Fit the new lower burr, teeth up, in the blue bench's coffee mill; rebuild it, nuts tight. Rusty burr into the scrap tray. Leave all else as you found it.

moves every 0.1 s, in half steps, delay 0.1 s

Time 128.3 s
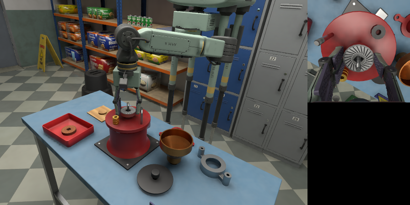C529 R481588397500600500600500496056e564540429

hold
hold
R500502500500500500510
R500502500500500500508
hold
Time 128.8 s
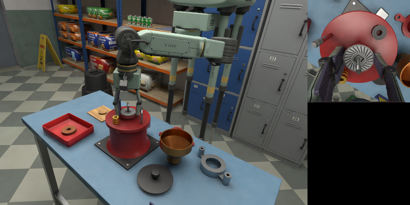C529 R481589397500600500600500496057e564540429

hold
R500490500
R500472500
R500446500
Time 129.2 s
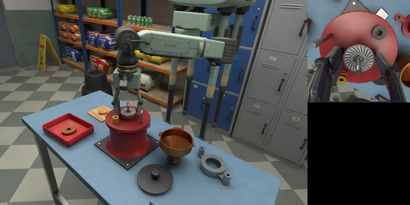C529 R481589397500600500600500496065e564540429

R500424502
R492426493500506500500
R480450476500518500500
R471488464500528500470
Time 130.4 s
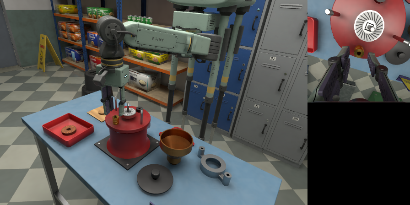C529 R471582386500600500594500466035e549537428

R500520500
R500538500500502500465
R500542498
R500532498
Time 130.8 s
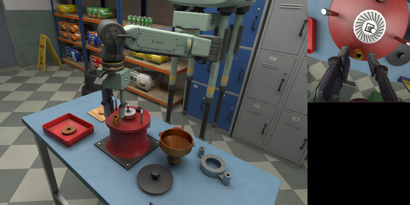C529 R471586386500600500594500465033e550539427

R500516500
hold
hold
R500494500
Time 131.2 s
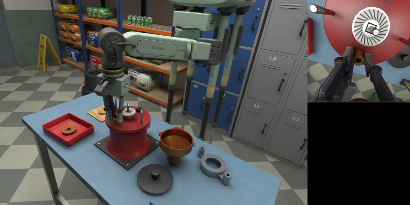C529 R472589386500600500594500465019e551541427

R500480502
R504448506
R511422515
R528418530
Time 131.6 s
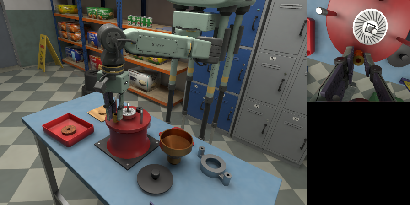C529 R472585386500600500594500465019e551539428

R539432545
R541464545
R533494539
R518508521
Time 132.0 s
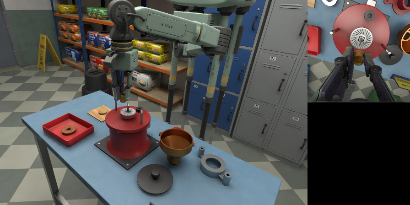C529 R477572393500600499594500465019e559532430

hold
R502500502
hold
R500500500
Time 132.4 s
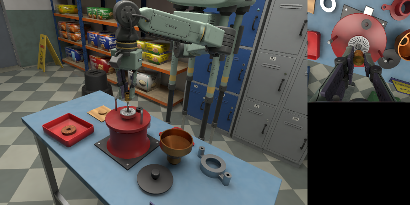C529 R481572397500600500594500465019e562532431

hold
R500506500
R500510500
R500516500e502518496
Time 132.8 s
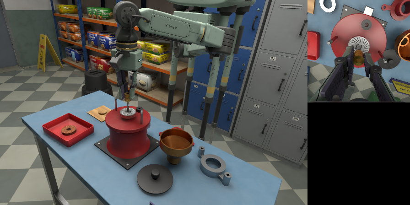C529 R481573397500600500594500465019e562532431

R500522500e504520496
R500538500
R502548500
R500542500
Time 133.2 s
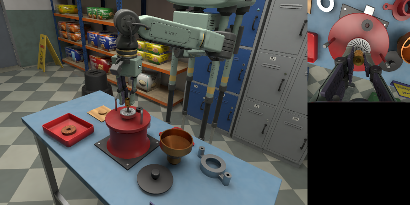C529 R481579397500600500594500465019e562536430

R500526500
R500510500
hold
hold
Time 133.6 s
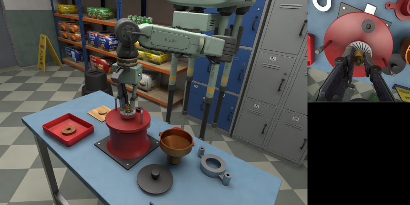C529 R481584397500600500594500465019e564539429

R500502500500500500510
R500502500500500500508
hold
hold
R498492500500500500509
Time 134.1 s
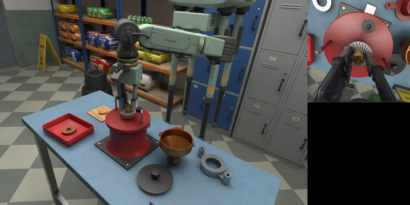C529 R481584397500600500594500465027e564539429

R498482500
R500466500
R502452500
R509450511500504500500
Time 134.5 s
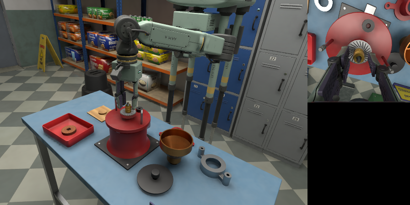C529 R481582397500600500594500465036e563537430

R522460528500514500500
R537484543500522500500e549472520
R544514552500526500500e562480523
R537542543502528500500
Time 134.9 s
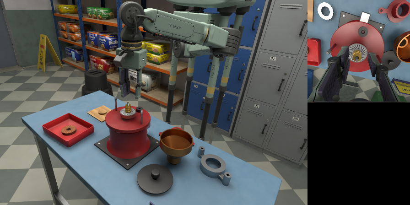C529 R485573402500600500590500457036e568532432

R522564526502528500500
R507560509502520500500
R502538502
R500514500
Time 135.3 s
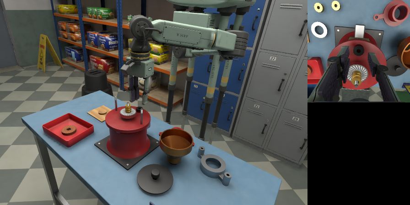C529 R490583408500600500581500441036e576536434

hold
hold
hold
R500516500
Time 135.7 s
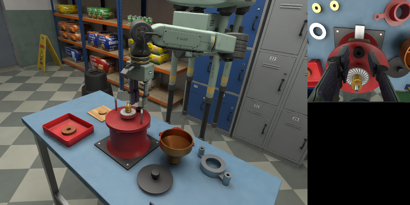C529 R490585408500600500581500441036e576537433

R500530500
R500532500
R500522500
R500512500
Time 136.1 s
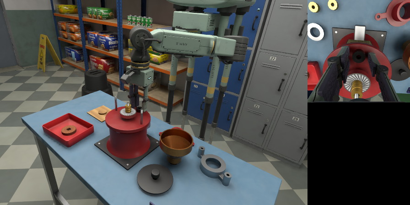C529 R490590408500600500581500441036e576539433

hold
hold
R500500500500502500464
hold
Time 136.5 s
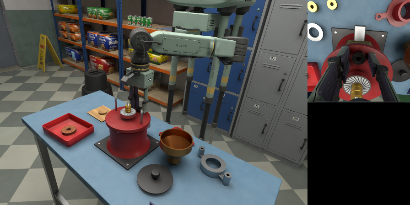C529 R490591408500600500581500441036e577540433

hold
hold
hold
hold
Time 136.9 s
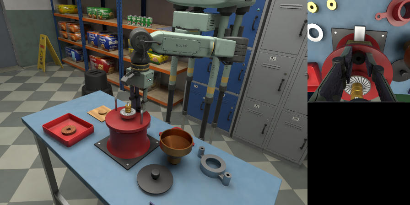C529 R490591408500600500580500440024e577540433

hold
hold
hold
hold
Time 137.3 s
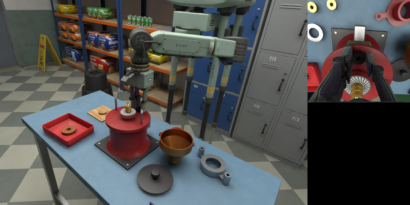C529 R490591408500600500580500440024e577540433

R500472500
R500446500500492500500
R500440500500456500500
R498454500500418498500
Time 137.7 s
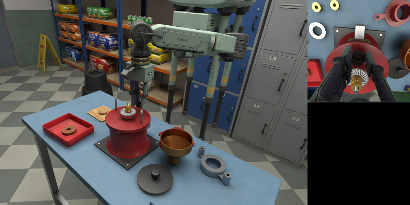C529 R490586408500600500581500442024e576537433

R498460498500398498500
R496462496500394500500
R493466489500396500500e489460511
R487472483500398500500e481466507
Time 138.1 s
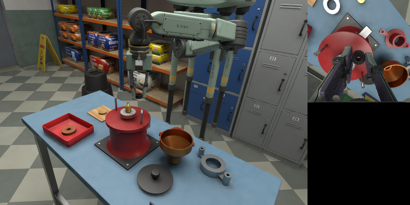C529 R489576407500600500599500513024e575527436

R480484478500396500500e474478500
R476494474498394500500e471500492
R474500470498392500500e469504490
R474502470500396502500
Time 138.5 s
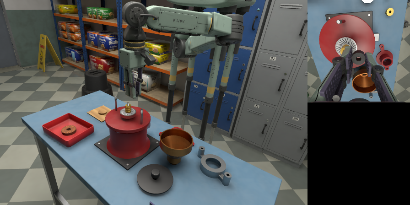C529 R485573403500600500563500578024e569523436

R476506472500404502500
R480508476498418500500
R489506485498448500500
R496502496
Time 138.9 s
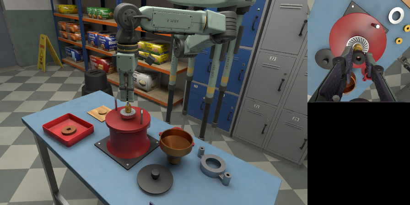C529 R481574397500600500504500600024e563521435

hold
hold
R500506500
R500512500
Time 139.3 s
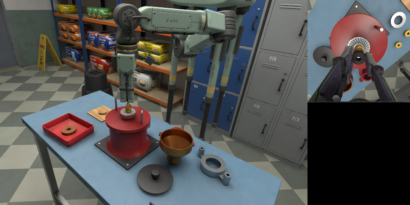C529 R481574397500600499500501600024e563520435

R502516500
R502518500
R500518500
R500514500502508500500
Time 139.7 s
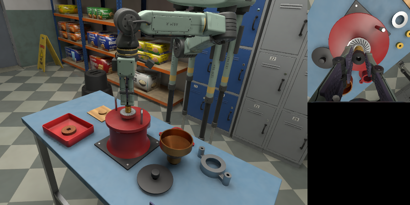C529 R481578397500600499500501600024e563521435

R500506500502548500500
R500504500500594500500
R500504500500618500500
R500504500500620500500
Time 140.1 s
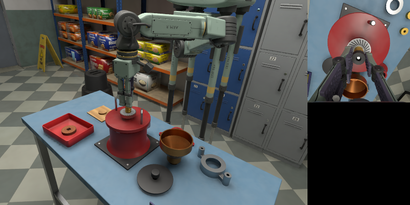C529 R481579397500600500543500590024e563524434

R500504500500622500500
R500504500500624500500
R500504500500624498500
R500504500500624498500e495532490
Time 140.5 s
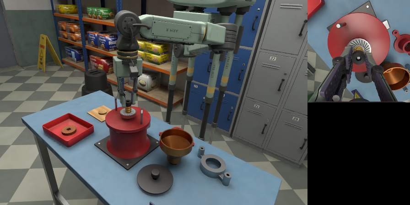C529 R481579397500600500597500524024e564529432

R500504500500622500500
R500504500500622500500
R500504500500624500500
R500504500500624500500
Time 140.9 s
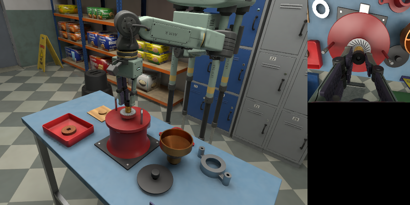C529 R481579397500600500586500450024e563535430

R500504500500624500500e500492502
R500504500498624500500
R500504500498624500500
R500504500500620500500e500508498
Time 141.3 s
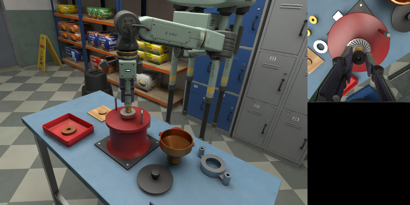C529 R481579397500600500504500400024e563535430

R500504500500622500500e500490502
R500504500498622500500
R500504500498622500500
R500504500500622500500e500508498
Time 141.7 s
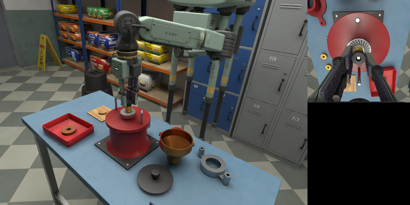C529 R481579397500600500426500433024e563535430

R500504500500622500500e502492502
R500504500500624500500
R500504500500624500500
R500504500500614500500
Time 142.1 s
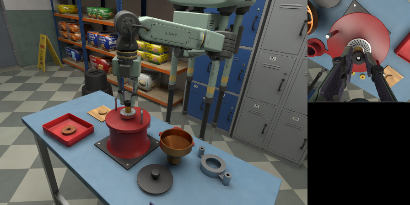C529 R481579397500600500401500514024e563536430

R500504500500576500500
hold
R500502500500506500500
hold
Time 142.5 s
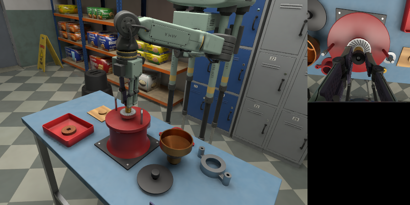C529 R481579397500600500417500555024e562538429

hold
R500502500500450500510
R500502500500400500509
R500502500500376500500
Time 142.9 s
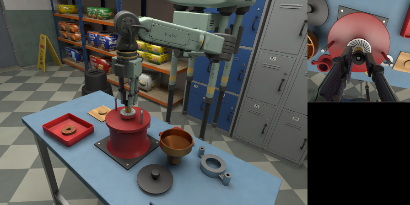C529 R481579397500600500406500534027e563537429

R500500500500378500500
R500500500500378500500
R500498500500376500500
R500498500500376500500
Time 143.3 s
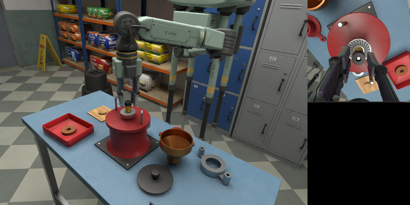C529 R481579397500600500409500459033e563534430

R500498500500378500500
R500500500498378500500
R500500500498378500500
R500500500500378500500e499468512
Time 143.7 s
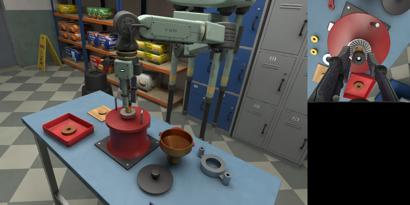C529 R481579397500600500486500401033e563529432

R500498500500376502500e500488504
R500498500500376500500
R500500500500376500500e500492504
R500500500500378500500e500504498
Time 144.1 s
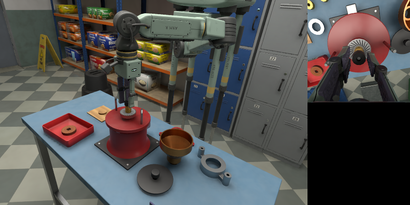C529 R481579397501600500568500427033e563525433

R500500500500376500500
R500500500500378500500e502500500
R500498500500376500500e502504500
R500500500500376500500e502502500
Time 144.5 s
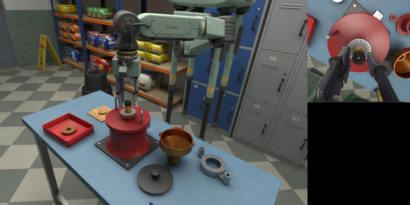C529 R481579397500600500600500508033e563524434

R500500498500378500500e502506498
R500500500500378500500
R500500500500376500500e500486506
R500498500500376500500
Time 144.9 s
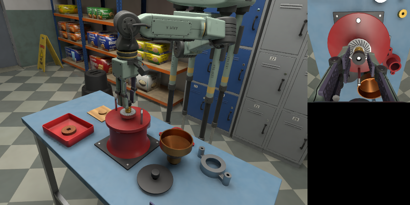C529 R481579397500600500565500576033e563525433

R500500500500392500467
R500500500500474500500
R500500500500566500500
R500500500500614500500
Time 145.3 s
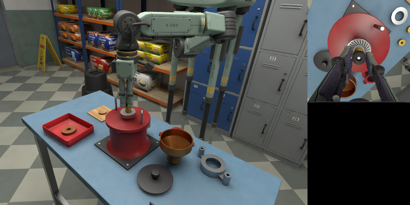C529 R481579397500600500509500600026e563521435

R500500498500624500500
R500500498500624500500
R500500498500624500500
R500500498500622500500
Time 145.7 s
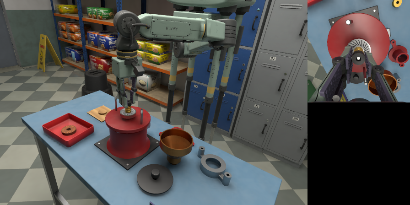C529 R481579397500600500587500549024e563526433

R500500498500624500500
R500500498500624500500
R498500500500624500500e499530492
R498500500500624500500
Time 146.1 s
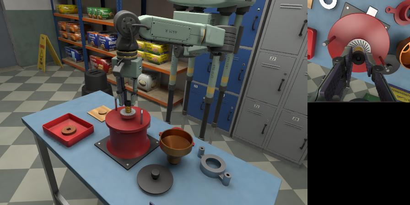C529 R481579397500600500593500463024e563531431

R498500500500624500500
R498500500500624500500
R498500500500626500500e502494502
R500500500500624500500
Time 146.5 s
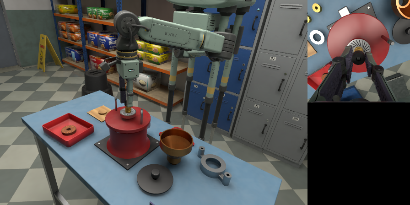C529 R481579397500600500530500404024e563536430

R500500500500624500500
R500500500500624500500e502510498
R500500502500622500500e502490502
R500500502500624500500
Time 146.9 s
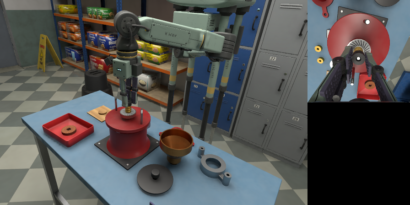C529 R481579397500600500444500417024e563536430

R500500502500624500500
R500500502500624500500e500502500
R500500502500622500500e502486504
R500500500500624500500
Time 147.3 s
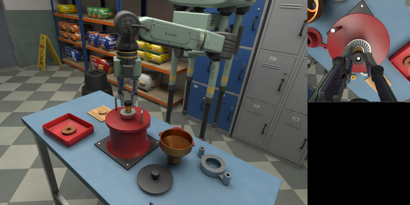C529 R481579397500600500400500492024e563536430

R500500500500608500510
R500500500500526500509
R502500500500436500500
R502500500500388500500
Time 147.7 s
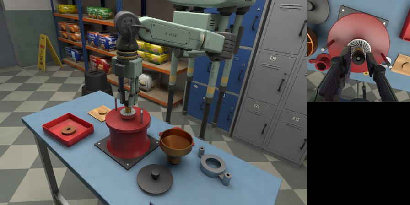C529 R480579397500600500406500533032e563536430

R500500500500378500500
R498500500500378500500
R500500500500376500500
R500500500500378502500
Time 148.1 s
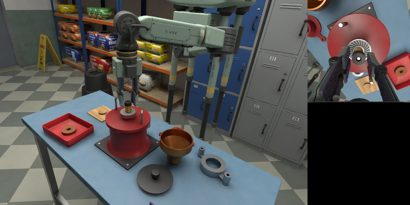C529 R481579397500600500409500459033e563532431

R500500500500376500500
R500500500500376500500
R500500500500376500500e499466512
R500500500500378502500e502484506
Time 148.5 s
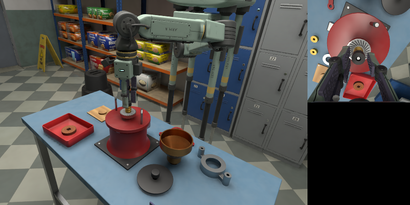C529 R481579397501600500475500403033e563527433

R500498500500378500500e502498502
R500500500500378500500
R500500500500378500500e500504498
R500500500500378500500
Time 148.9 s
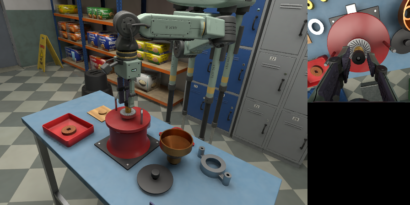C529 R481579397500600500560500420033e563524434

R500502500500376500500e502506498
R500498500500378500500e502502500
R500500502500376500500
R500500500500376500500e502504500
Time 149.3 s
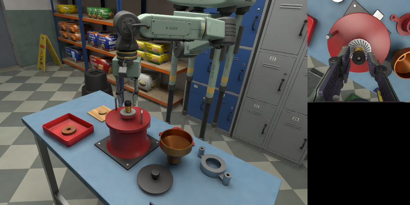C529 R481579397500600500600500496033e563525433

R500500500500376500500
R500502498500376500500e502504498
R500498500500374500500e502504498
R500500502500376500500
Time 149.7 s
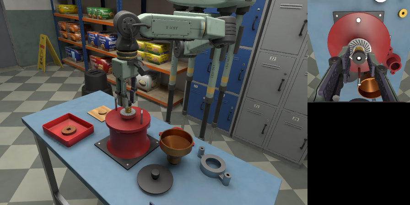C529 R481579397500600500557500582033e563524434

R500500500500386500500
R500498500500428500500
R500500500500472500500
hold
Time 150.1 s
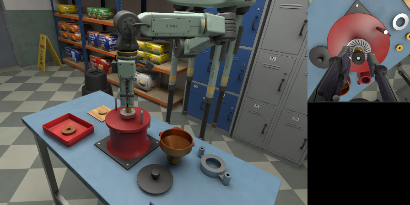C529 R481579397500600500494500600033e563522435

hold
R500500500500550500467
R500500500500600500500
R500500500500620500500e503536486
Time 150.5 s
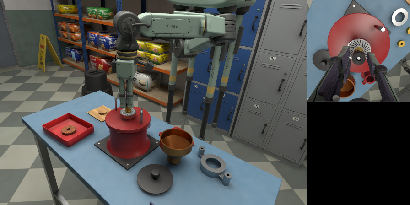C529 R481579397500600500517500599032e563523434

R502500500500624500500
R500500498500622500500
R500500498500626500500
R500500500500624500500
